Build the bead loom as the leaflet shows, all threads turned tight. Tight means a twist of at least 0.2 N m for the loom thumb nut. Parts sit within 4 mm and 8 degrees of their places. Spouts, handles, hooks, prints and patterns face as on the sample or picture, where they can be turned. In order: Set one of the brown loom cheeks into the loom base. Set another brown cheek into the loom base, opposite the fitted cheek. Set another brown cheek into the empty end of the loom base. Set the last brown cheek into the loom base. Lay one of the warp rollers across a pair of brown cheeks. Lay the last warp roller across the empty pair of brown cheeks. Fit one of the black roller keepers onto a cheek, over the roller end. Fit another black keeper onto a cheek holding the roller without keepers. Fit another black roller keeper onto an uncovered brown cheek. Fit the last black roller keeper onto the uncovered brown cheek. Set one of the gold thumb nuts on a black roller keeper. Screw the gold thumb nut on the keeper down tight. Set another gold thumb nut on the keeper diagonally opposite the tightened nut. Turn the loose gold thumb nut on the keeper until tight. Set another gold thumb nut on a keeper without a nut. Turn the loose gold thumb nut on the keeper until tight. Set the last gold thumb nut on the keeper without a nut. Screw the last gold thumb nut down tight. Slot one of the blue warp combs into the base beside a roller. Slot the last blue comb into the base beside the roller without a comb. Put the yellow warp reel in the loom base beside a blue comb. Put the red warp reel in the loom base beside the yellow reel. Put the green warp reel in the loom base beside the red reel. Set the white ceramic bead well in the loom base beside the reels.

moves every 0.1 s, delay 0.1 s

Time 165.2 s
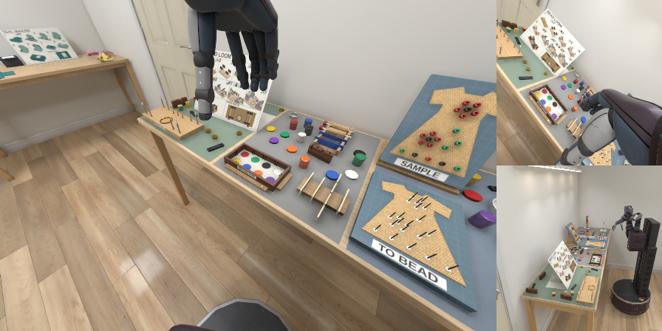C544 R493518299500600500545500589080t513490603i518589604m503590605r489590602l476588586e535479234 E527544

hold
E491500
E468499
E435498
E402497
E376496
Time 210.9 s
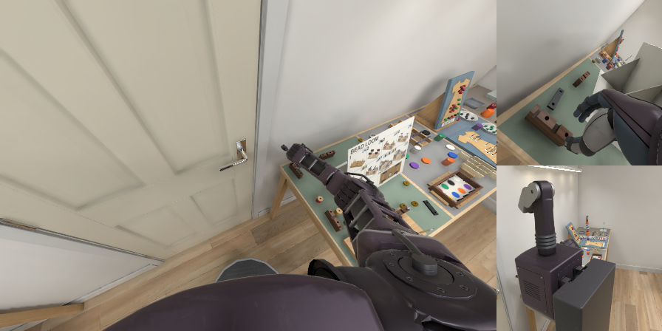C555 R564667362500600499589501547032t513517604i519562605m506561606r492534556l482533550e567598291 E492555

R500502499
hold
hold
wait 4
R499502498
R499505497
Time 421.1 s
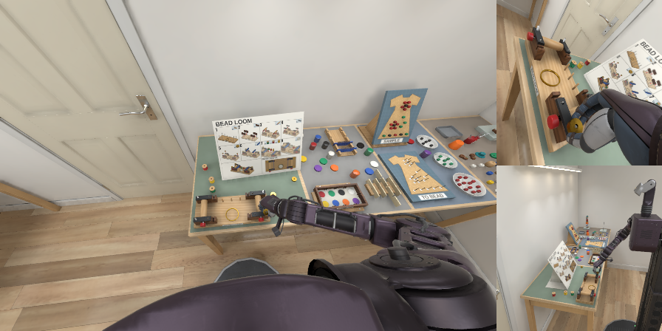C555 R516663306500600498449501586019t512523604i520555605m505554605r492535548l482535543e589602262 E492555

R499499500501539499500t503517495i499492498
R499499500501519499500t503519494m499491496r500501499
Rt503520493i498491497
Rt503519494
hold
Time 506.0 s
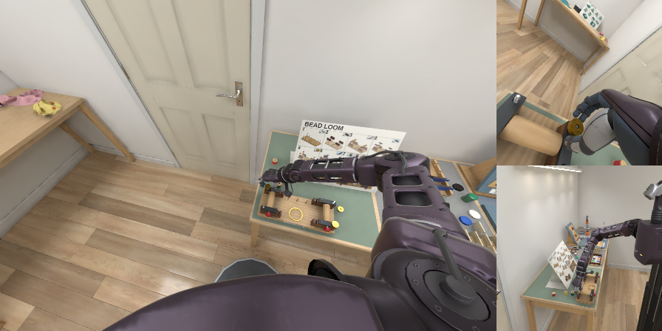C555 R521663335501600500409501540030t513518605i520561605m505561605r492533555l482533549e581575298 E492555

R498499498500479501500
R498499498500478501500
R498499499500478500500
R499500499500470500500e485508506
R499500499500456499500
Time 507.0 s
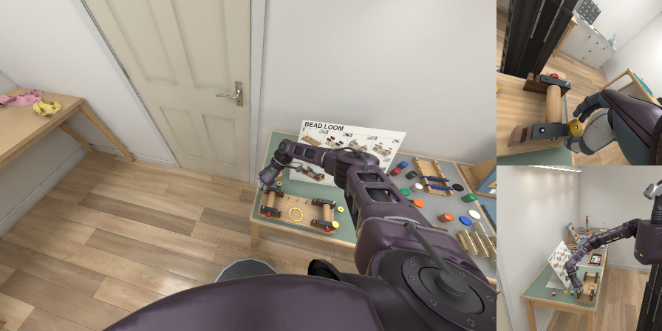C555 R520663334500600500429500430030t513518605i520561605m505561605r492533556l482533550e561585304 E492555

hold
hold
hold
Rt500501500i500498500m500499500
R499499499500502499500t500505500i500495500m500495500
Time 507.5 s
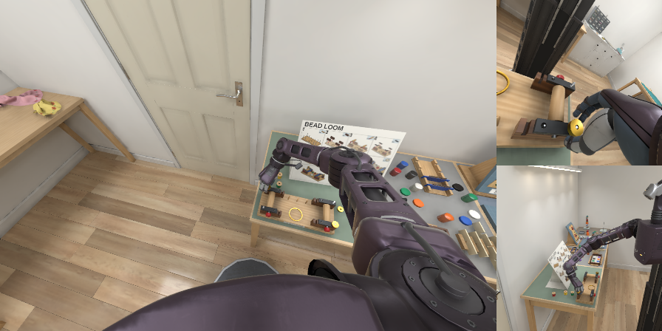C555 R520664334500600500431500428030t513518605i520561605m505561605r492533556l482533550e561585304 E492555

R499499499500504499500i500495500
R499500499500507500500t500505500i500495500m500495500e506496500
R499500499500511500500t500501500i500499500m500499500
R499499500501521500500t501511497i499495499m500495498r500500499l501500499
R499499499501531500500t502522493i498491497m499491496r500500497l501500498
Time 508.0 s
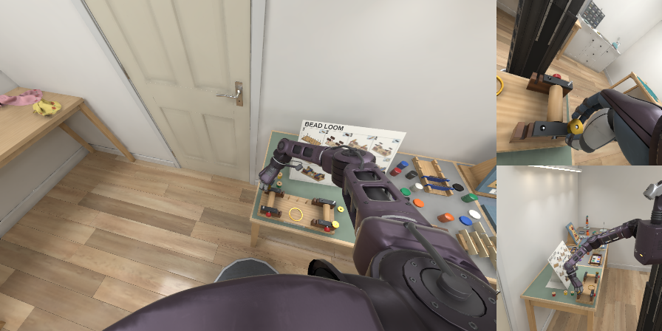C555 R520663335501600500422501437022t513521605i520556605m505556605r492533556l482533550e565583303 E492555

R499499499500541500500t503527490i498487496m499488495
R499499499500547500500t503525490l501500498
R499499499500548500500t504527489i498486495m500487495r500500498l501500498e531489486
R499499499501545500500i498485495r500500498
R499499499500538501500t504525490i498486495r500500498l500500498
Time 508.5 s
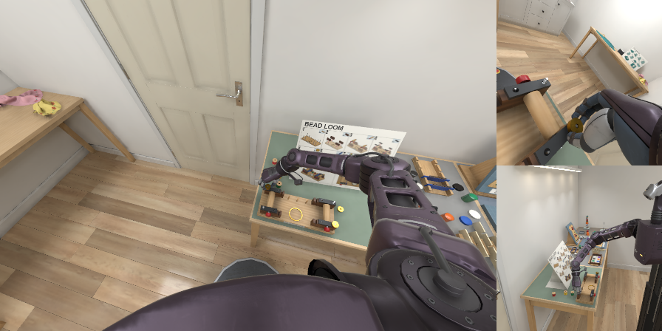C555 R520663335502600499400502505017t512525604i520555605m505555605r492533552l483533547e580579297 E492555

R499499499500528501500t503523491i498487496m499488495r500500498l500500498
R499499499500520500500t503520493i497489497m499490496r500500498
R498499498500517500500t503515495i497492497m500492497r500500498l500501498e502495500
R497499498500517501500t502510497i498493498m500494498r500501498
R498499499500517501500i499494498
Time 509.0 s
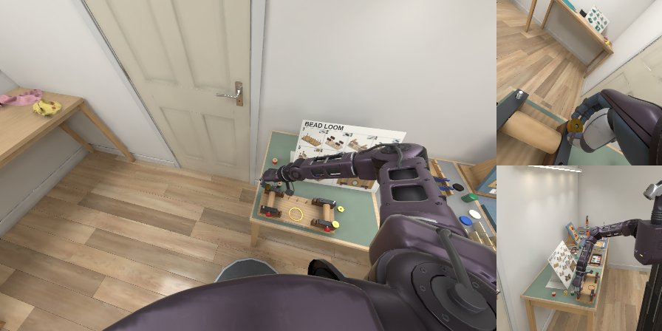C555 R520664334501600499411501546018t512523604i520554605m505555605r492533549l482533544e583576296 E492555

R499499499500517500500t504515496m500494498l500501499
R499499500500518499500t504519494i499492498m500492497r499501499
R500499500500518499500t505523492i498490497m500490496
R500499500500518500500i498489497m500489496
R499499500500517500500t505523492r500501499l500501500
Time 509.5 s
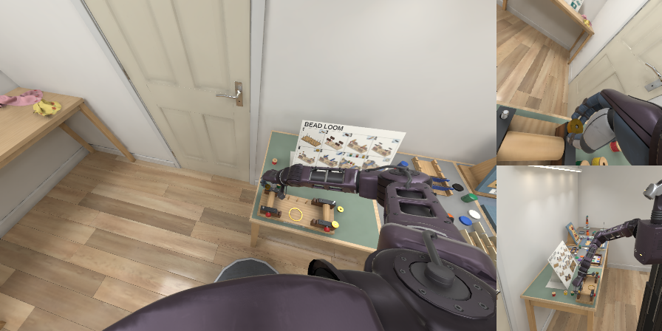C555 R520664334500600499428501569018t512524604i520554605m505555605r491535548l482535543e585586288 E492555

R499499499500517500500t504522492i498488496
R499499499500518500500t503521493i498489496m500491496
R499499499500529499500t503519494i498490497r500501500
R499499499500542499500t503518495i499491498m500492497e487527487
R499499499500551499500t502517495
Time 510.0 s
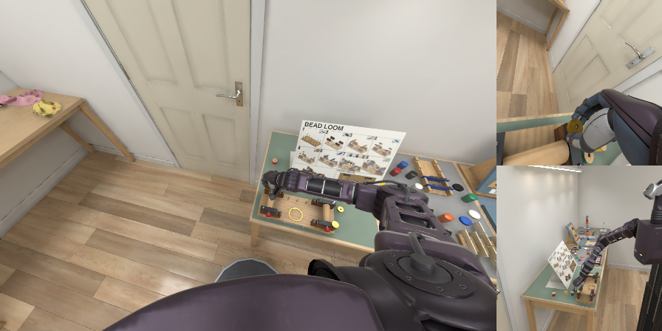C555 R520664334500600499460501591018t513523604i520554605m505554605r492536547l482536543e583596281 E492555

R499499500501553500500t502516495i499492497m500493497
R499499499501538500500t502514496i498493497m500494497
R500499499500518499500t503513497i498494498m500494498
hold
Rt503514496i499492498m500493497
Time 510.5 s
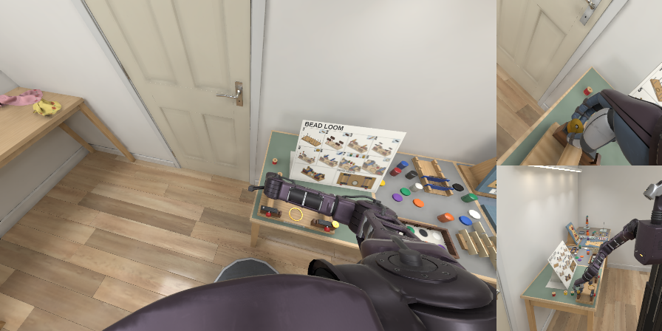C555 R520663335499600500518501598019t512523605i520555605m505555605r492536547l482536543e575604279 E492555

Rt502511497i499493498m500495498
R499500499500498500500t501507498i499496499m500497499
R499500499500493500500t500501500i500499500m500499500
R499500499500482500500t500498500i500502500m500502500
R499500499500464500500t500496500i500504500m500504500e523477506
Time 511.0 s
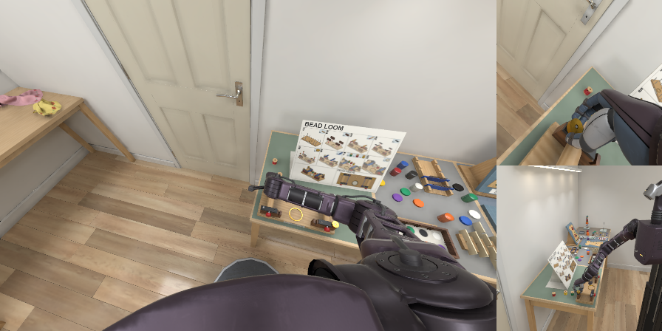C555 R520663335499600500512501599020t513522605i520555606m505555606r492536547l482536543e577603279 E492555

R499500499500449500500t499495500i500506500m500506500r500499501l500499501
R500500499499442500500i500504500m500505500r500500503l500500502
R500499499500446500500t500498500m501502500r500499503l500499503
R500498500500461501500r500498504l501498505
R500499501500475501500r500498504
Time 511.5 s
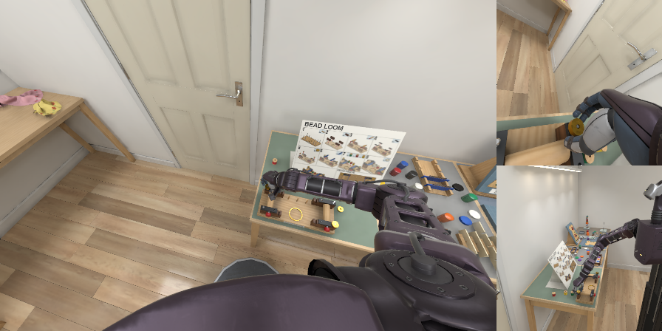C555 R520664334501600499434501575031t513517605i520561606m505561606r492535550l482535545e585587287 E492555

R499500500500481500500l500500502
R499499499500482500500l500500502e493476522
R499499498500481500500t500501500r500500502
R500499500500482500500e487474524
R500500501500483499500
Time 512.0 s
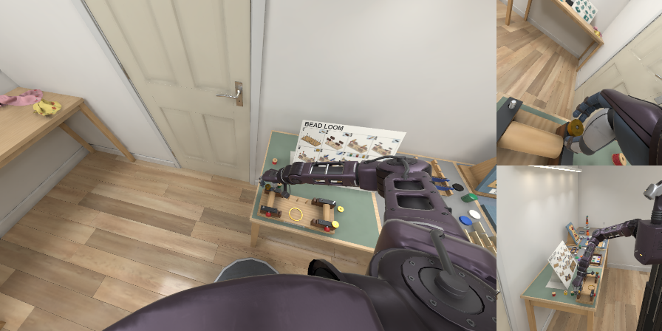C555 R520664334500600500412500548030t513518605i520561606m506561605r492533554l482533550e582575298 E492555

R500500500500483499500e494498505
R499499498500482500500
R499499497499482501500
R499499498500482500500
R498499499500482500500
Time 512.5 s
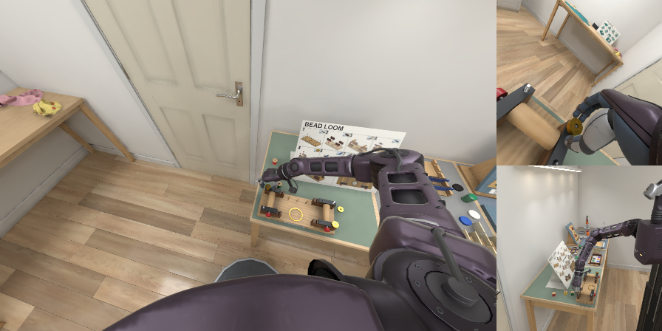C555 R520664335501600499402501520030t513518605i520561606m506561605r492533555l482533550e580579297 E492555

R498499500500479500500
R499500499500465500500
R499500499500450500500e467509516
R499500499500442500500
R498499500500446500500
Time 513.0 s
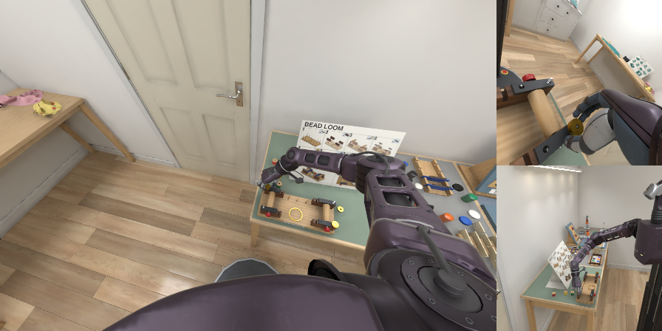C555 R520664335501600500408500461030t513518605i520561606m506561605r492533555l482533550e568583302 E492555

R499499499500466500500
hold
R501499499501497499500
hold
Rt500502500i500498500m500498500
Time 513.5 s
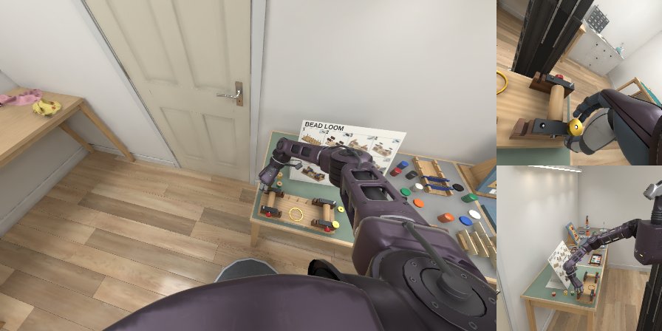C555 R520663335500600500431500428030t513518605i520561606m506561605r492533555l482533550e560584305 E492555

R498499500500501499500t500506500i500494500m500494500
R499499499500503500500
R499500499500506500500t500505500i500494500m500494500
R500500499500509500500t500508498i499497499m500497499
R499500499500517500500t502519493i498491497m499492496r500501498l500500498
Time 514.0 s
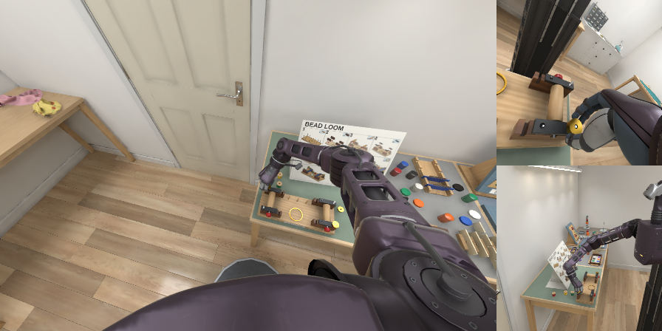C555 R520663335501600500427500432021t513522605i520555606m506555606r492533555l482533550e562584304 E492555

R499500499500526500500t503526489i498488495m499489494r500500497e523496492
R499500499500537500500t503522492i499490497m499491496l501500498
R500499498500546500500t503524491i499487496m500489496r500500498l501501498
R499499498501549500500t504526491i498486496r500500498e535489484
R499499498501547500500t505525491r500500498l500500498
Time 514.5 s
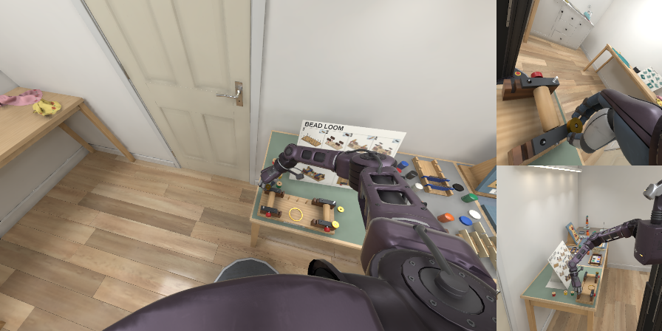C555 R520664335501600500401501483018t511524604i521555605m505555605r492534552l482534547e577581298 E492555

R499499499500542500500t506523492i497488496r500500498l500500498
R499499499500530501500t506520494i498490497m499491497r500500498
R499499499500520500500t506517495i498491497m499493497r500500498l500500498e496477513
R496499496499513501500t505515496i498492498m500494498r500501498e498489507
R497499497499512500500t505512497i499494498m500496498l500501498e509510489
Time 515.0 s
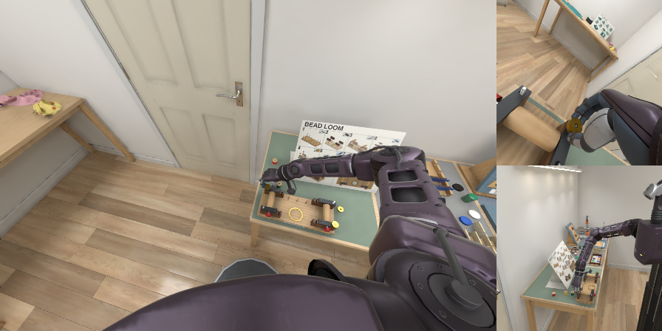C555 R520664335501600499407501538018t512523605i520555605m505554605r492534549l482534544e579572300 E492555

R499500498500513500500t504511497m500497499
R501499499501514499500t504513497i499496499m500496499r499501499
R500499499501514499500t503514496i499494498m500494498
R499500499500517499500t503518495i498492498m500492497r500501499
R499500499500529500500
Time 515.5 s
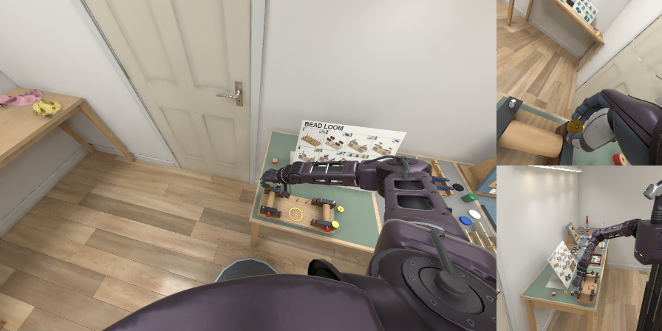C555 R520663334500600499418501557019t513523605i520554605m505555605r491535547l482535543e585582291 E492555

R499500500500543500500t504517495r500501500
R500499500501552499500i499493498
R500499500501555499500e484537479
R500500500501555499500t504515495i499493498m500493497
R500499500500551500500t503514496
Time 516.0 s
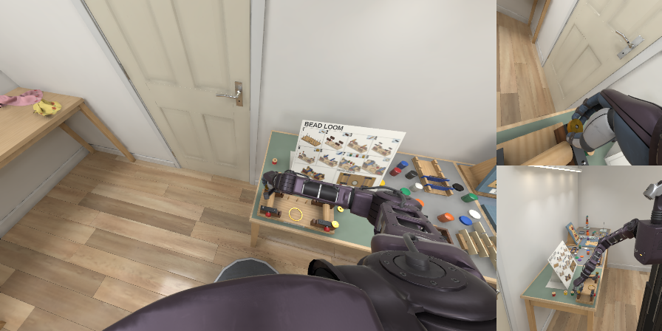C555 R520663335500600499479501598018t513523605i520554605m505555605r492536547l482535543e580600280 E492555

R501499500500534500500
R500499500500515499500
hold
Rt503516495
hold
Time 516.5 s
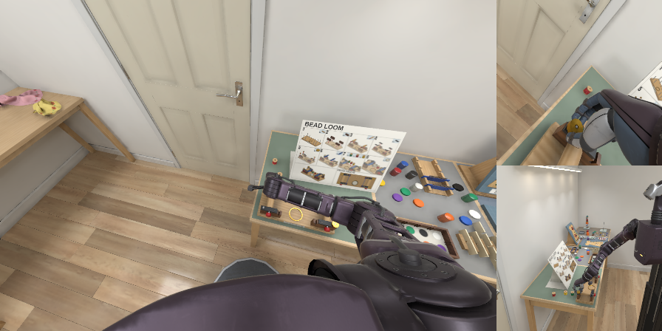C555 R520663335499600499518501598018t513523605i520554605m505555605r492536547l482535543e574605279 E492555

Rt502513496i499494498m500494498
Rt502511497i499495498m500495498
R501499500
Rt502513496
Rt502514496i499494498m500494498
R500499501t501518495i499492498m500493498
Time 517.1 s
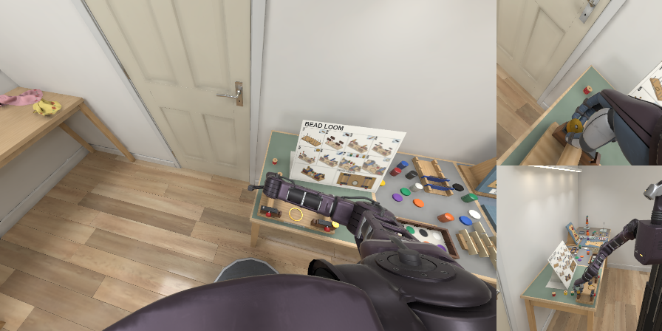C555 R520663335499600499518501598019t514523605i520555605m505555605r492536547l482535543e575605279 E492555

Rt502521493i499490497m500491497
Rt502523492i498489497m500491496
R500499500500498500500t501514496i499494498m500495498
R500499500500493500500t500502500i500499500m500499500
R500499500500482500500t500498500i500502500m500502500
R500499500500463500500t500496500i500504500m500504500e524477505
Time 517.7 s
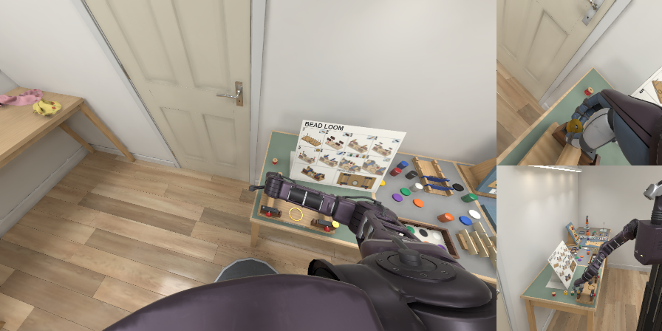C555 R521663335500600499508501600021t514521605i520555605m505555605r492536547l482535543e577603279 E492555

R499500499500448500500t499496500i500505500m500505500
R499501498500441500500
R499500498500446501500m500503500r500500501l500499502e514461524
R500498500500460501500r500500503l500498505
R500498500500473501500t499500499i500501500r500499503l500499503
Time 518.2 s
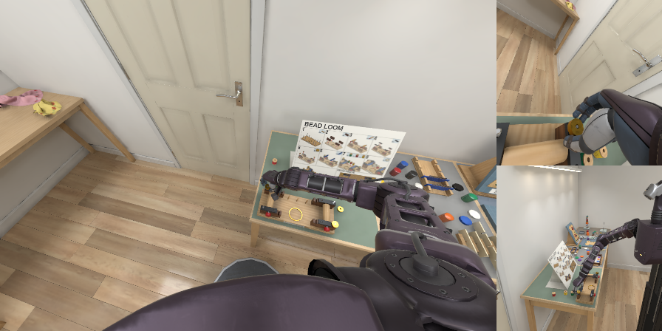C555 R520664335500600499430501571030t514517605i520560605m505560605r492536548l482534545e585587287 E492555

R499500499499478500500r500498505
R499500499499479500500r500499503l500500501
R500499499500479500500r500500503
R501499500500480500500r500500502e490483517
R500499501500479499500l501500501
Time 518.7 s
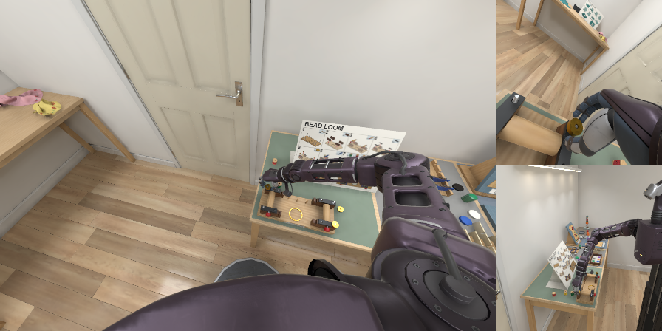C555 R521664335501600499409501541030t513517604i520561605m505561605r492535554l481533547e582575298 E492555

R498500499500478500500r500500501l501500501
R498499497500478501500r500500501l500500501
R499499497500478501500l500500501
R499499499500473500500r500499501l500500501
R499500499500460499500l500500501e477509511
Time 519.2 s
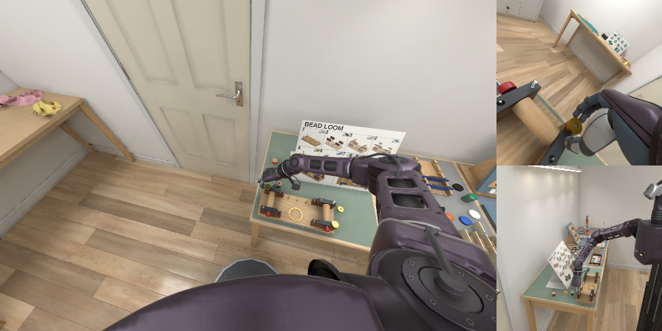C555 R521664335501600499400501503030t513517604i520561605m505561605r492534555l482533549e579581297 E492555

R498500499500448500500l500500501
R498499500500442500500
R498499500500448500500
R499499499500468500500
R500499499
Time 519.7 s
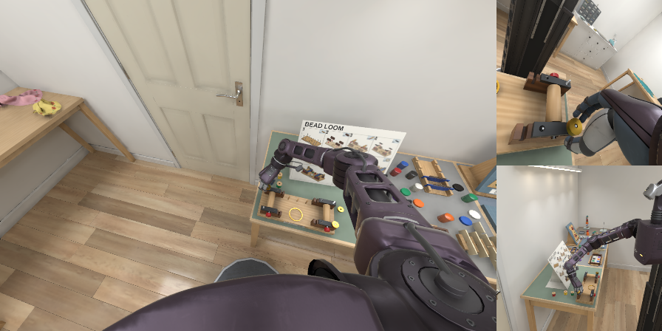C555 R520663335500600500429500429030t513517604i520561605m505561605r492534556l482533550e561585304 E492555

hold
hold
hold
hold
R499500499
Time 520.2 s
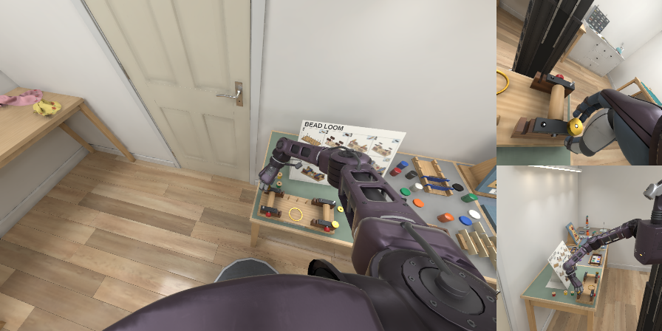C555 R520663335500600500430500428030t513517604i520561605m505561605r492534556l482533550e560585304 E492555

R499501498
hold
hold
hold
R499499499501501500500t500504500i500495500m500495500
R499499499501503500500
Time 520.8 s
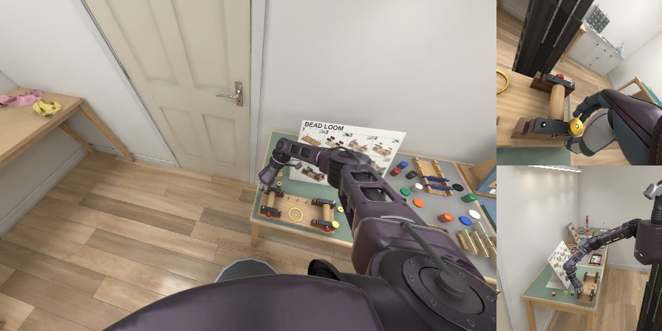C555 R520664335500600500430500428029t513518604i520560605m505560605r492534556l482533550e560585304 E492555

R499499499500507500500t500504500i500495500m500495500e506496500
R499499499500512500500t500503500i500496500m500496500
R499499499500521499500t500503500
R500500499500530500500t500504499i499497499m500498499
R500500499500540500500t502516495i498492497m500493496r500500498l501500499
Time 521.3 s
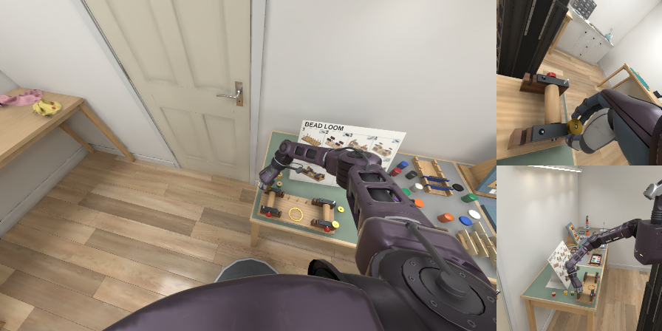C555 R520664335501600500413501451020t512521604i520555606m505555605r492534556l482533550e568584302 E492555

R500500500500548500500t504526490i498487495m500488494l501500498e536493483
R499499499500548500500t504528489i498485495m500486494r500500497
R499499499501545500500t504529488i497484494m500486494l500500498
R499499499501538500500t504528488r500500498l500500498e513480501
R499499499501527501500t504526489i497485495r500500498
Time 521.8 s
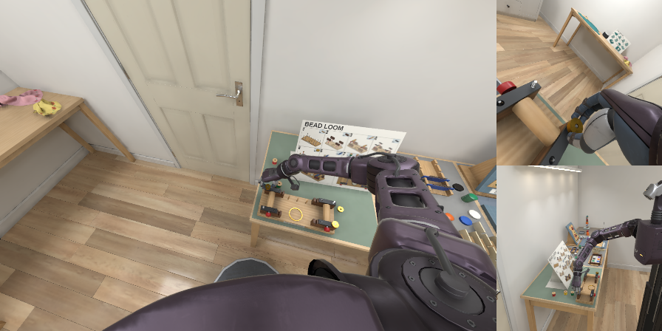C555 R520664335501600500403502525017t512524604i520554605m506554604r492533552l482533547e580578297 E492555

R499499499500519501500t504524491i498486496m499488496r500500498l501501498
R499499499499516500500t504519493i498489496m499490496r500500498e500491504
R498499498499515500500t503513497i498492498m499493498r500500498l500500498
R498499498500516500500t503511497i499494498m499494498r500500498l500500498
R499499499500516500500m500495498r500501498
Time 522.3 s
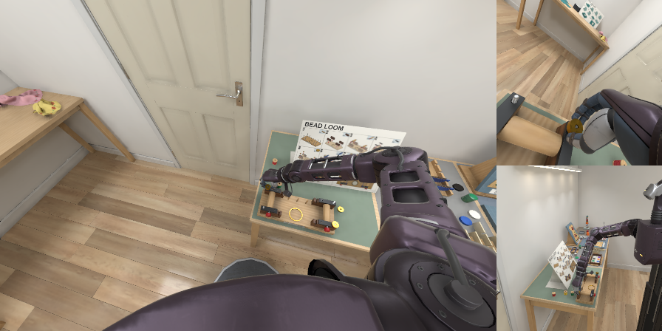C555 R520664334500600499414501552019t512522604i520554605m505554605r492533549l482534544e583577295 E492555

R499500498500524500500m500495498l500501499
R499500498500537499500t503515496i499492498m500493497
R500499499500548499500t504518495i498492498m500492497r500501499
R500499500501553500500t505519494i498491497m500491496e490538475
R499499500501555500500
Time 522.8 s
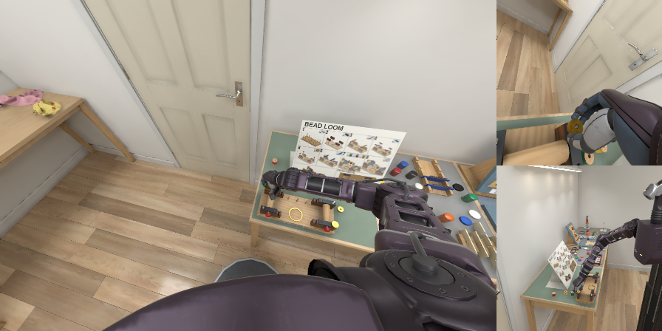C555 R520664335500600498462502592018t512523604i520554605m505554605r492535547l482535543e583594282 E492555

R499499500501555500500t504517495r499501499e474529494
R499499499500543500500m500492497
R499499499500524499500
hold
hold
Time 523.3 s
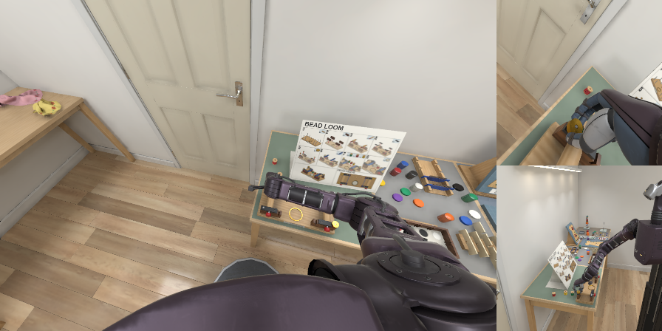C555 R520664335499600499518501598018t513523604i520554605m505554605r491536547l482535543e575603281 E492555

Rt503515496i499492498m499493498r500501500
R499499499500499500500t502509498i499495499m500496499
R499499499500494500500t500503499i500498499m500499499r500500499
R499500499500486500500t500499500i500501500m501501500r500499500
R499500500500469499500t500497500i500503500m500503500
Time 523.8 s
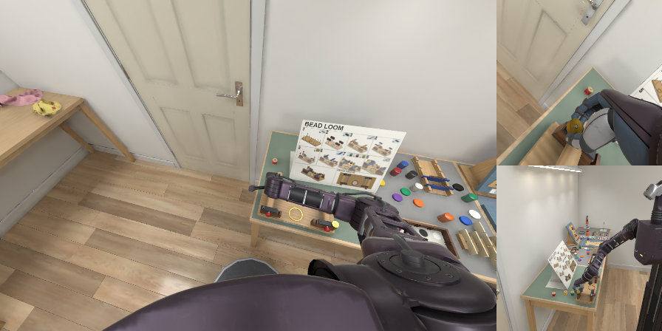C555 R520664335499600499510501600020t513522604i521555605m505555605r491536547l482535543e577602281 E492555

R499499499500452499500t500495500i500505500m500505500e525471508
R499500499500443500500
R500500499499444501500t500498500m500503500r500500501l500500501
R500499500500459501500r500500503l500499503
R500498501500476501500t499500500i499501500m500501500r500498504
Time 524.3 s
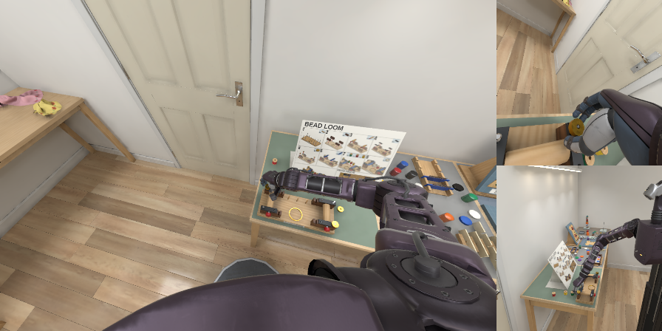C555 R520664335500600499433501574030t513517604i521560605m505560605r492535548l482534544e585587287 E492555

R500499500500486500500r500499505l500499504
R499499499500488500500
R499500499500488500500r500500503l500500502
R499500499500488500500l500500501e494480517
R499500499500487500500r500500502l500500501
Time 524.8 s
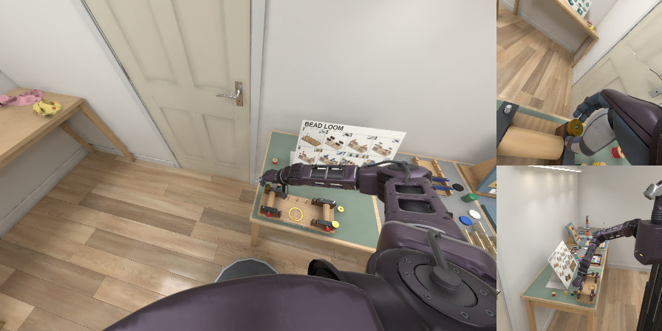C555 R520664335500600500417500556030t512517604i520561605m505561605r492534554l481533548e584579294 E492555

R498499499499487500500e488477521
R497499497499487500500l501500501
R500500500500488499500e488486514
R502500502501486499500
R500499500500483500500
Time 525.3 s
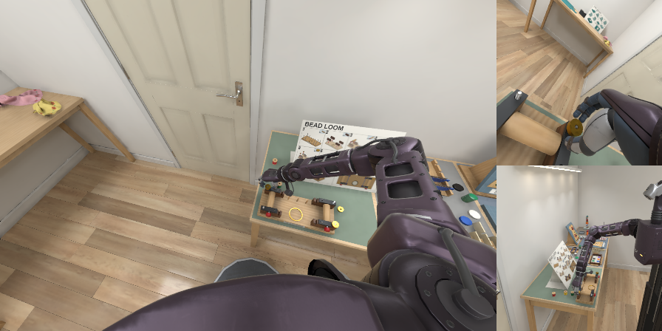C555 R520664335501600500407501537030t512517604i520561605m505561605r492534555l482533549e579573300 E492555

R500499497500480500500l500499501
R499499498500480500500
R498499499500481500500
R498499499500478500500
R499500499500464500500
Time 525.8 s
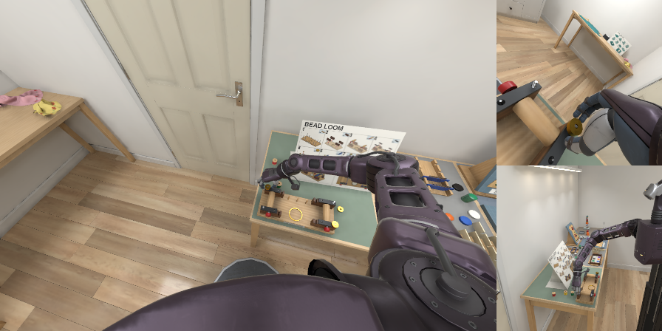C555 R520664335501600500400501503030t512517604i520561605m505561605r492534555l482532550e578581297 E492555

R500500499500450500500e467510516
R499499500500442500500
R498499500500446500500
R498499499500466500500
R500499499500486499500
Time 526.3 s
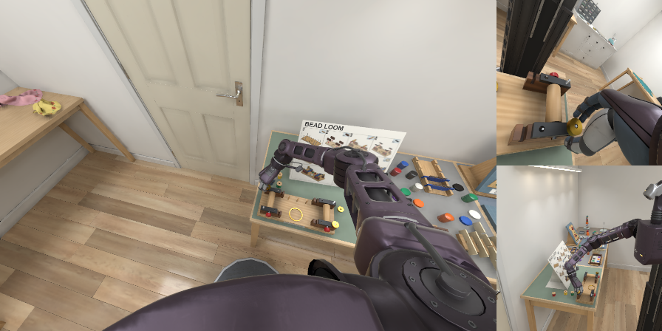C555 R520664334500600500429500430030t512517604i520561605m505561605r492534555l482532550e561584304 E492555

hold
hold
Rt500501500i500499500m500499500
R498499499500501500500t500505500i500495500m500495500
R499499499500503500500
